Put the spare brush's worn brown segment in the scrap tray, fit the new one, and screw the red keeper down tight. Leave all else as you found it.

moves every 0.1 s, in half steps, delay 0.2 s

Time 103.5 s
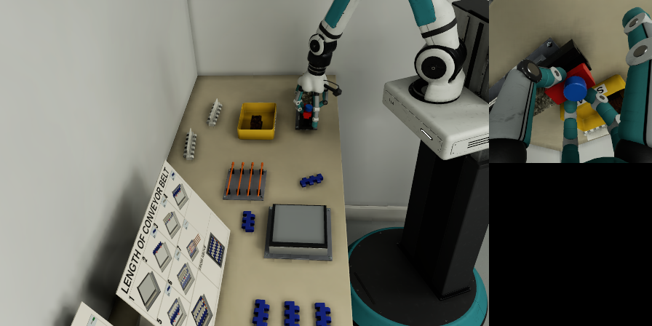C539 R541740623481598503402481511025t500478646i589471645m512516645r488516646l411471645e595592593

R500512500
R503504498
R506500498
hold
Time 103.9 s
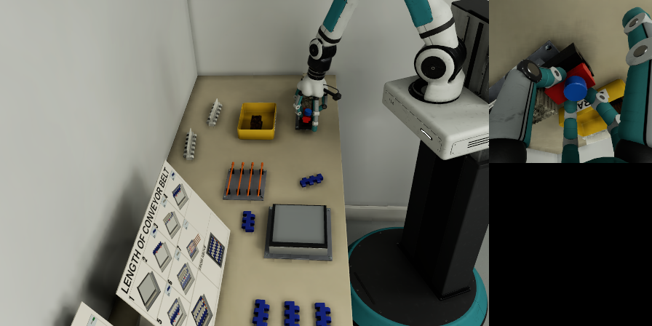C539 R540745623480598502402480509026t500478646i589471645m512516646r488516646l411471645e593593595

R504500499
R502502499499500496500m498487495r502487495
R500504500498500489500
R497504499496500483500
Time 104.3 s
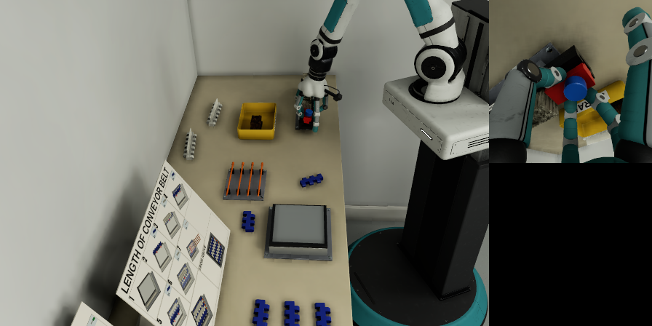C539 R541745623480598502402480510026t500478646i589471645m512516646r488516646l411471645e592594595

R497504499497500481500
R496504501498500479500
R496502501499500481500
R498500501499500488500
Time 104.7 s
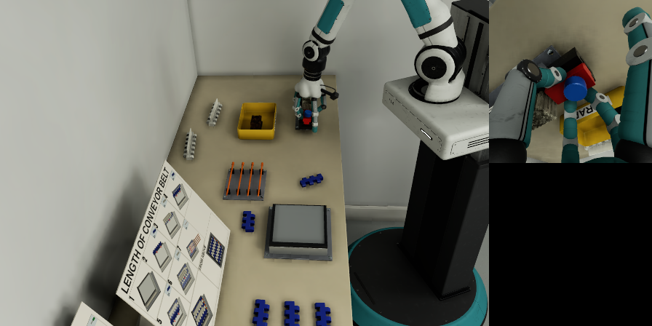C539 R540746623492600500401492510026t500478646i589471645m512516646r488516646l411471645e588596595

hold
hold
R502502499
R502504499m499487494r502487494
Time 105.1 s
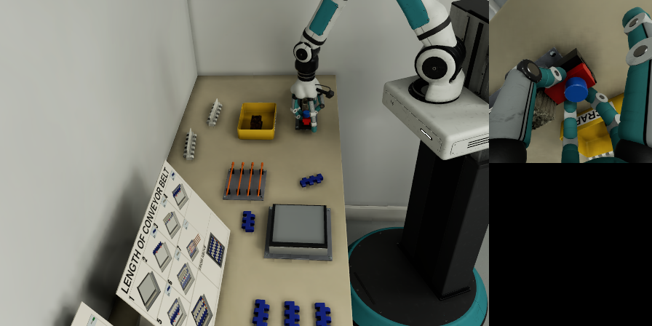C539 R540746623500600500401500510026t500478646i589471645m512516646r488516646l411471645e586597596

R500504500
hold
hold
Rt500512494m498491496r502491496l500501500
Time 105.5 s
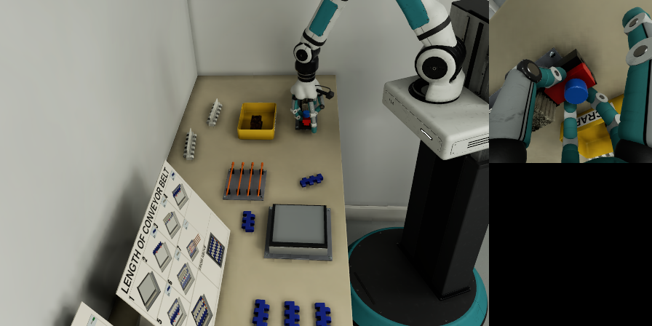C539 R540747623499600500401499510025t500477646i589471645m512516646r488516646l411470645e586598596

R502500499500498500500t500504498m500497499r500497499l500501500
Rt500499500m501500500r500501500l500500501
Rm501500500l500501500
Rt500499500m501500500r499501500l500501500
R502498499m501501500l500501500
R502492499t500497500m503502500r497502500
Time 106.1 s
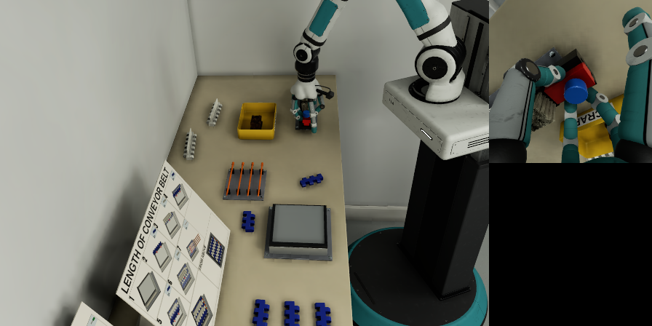C539 R540747623499600500400500510029t500475646i589471645m512517646r488518646l411470645e586598596

R501482502t500493500i508497496m506507500r494507500l493499497
R501468502500502500500t500491500i515495491m507509500r493509500l488497494
R502456499t500494500i516495490m505507500r495507500l481495487
R503452493t500498500i514495490l484495489
R504454488i510497492
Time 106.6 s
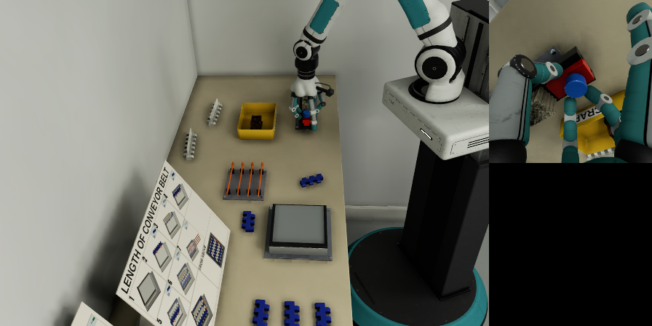C539 R540742623500600500401500510046t500468646i598468640m518524646r482524646l402468641e590595593

R504466488500502500500i508498494l494498495
R502478492l497499497
R501490494i503499498
R502496499
